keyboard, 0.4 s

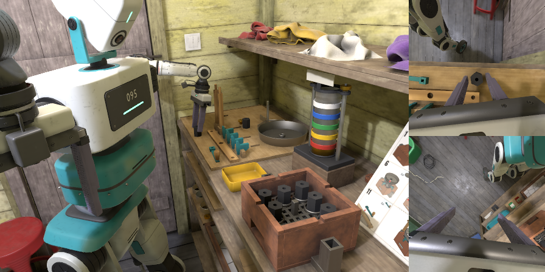R -232 266 317, 0 100 0, 61 0 79, 128. L -71 511 1292, -19 98 -9, -43 0 90, 53. Base. Camera 1403, -3 40 92, 100 7 0

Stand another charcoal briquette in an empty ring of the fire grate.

L> f4
